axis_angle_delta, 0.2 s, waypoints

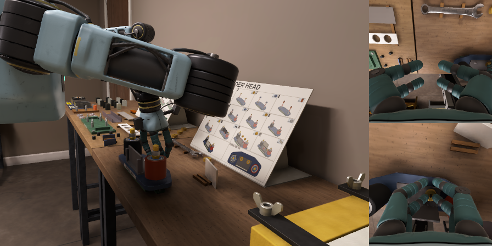R 364 -25 71, 19 3 -98, 14 -99 -1, 7, tips 19 -11 131, 19 11 131, -19 11 130, -19 -11 130. L 423 262 205, 0 -1 -100, 2 -100 1, 24, tips 19 20 109, 19 -20 109, -19 -19 109, -19 20 109. Base. Camera 62 -745 334, 46 86 -21, 88 -47 3

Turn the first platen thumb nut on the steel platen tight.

right position: -0.3 -1.2 -0.6; rotation: 0.01 0.07 -1.00 38.1; gripper: 0.7; thumb: 0.0 0.0 0.0; index: 0.0 0.0 0.0; middle: 0.0 0.1 0.1; ring: 0.0 0.0 0.1
left position: 0.0 0.0 0.0; gripper: 2.4; thumb: 0.0 0.0 0.0; index: 0.0 0.0 0.0; middle: 0.0 0.0 0.0; ring: 0.0 0.0 0.0
base: 0.0 0.0 0.0
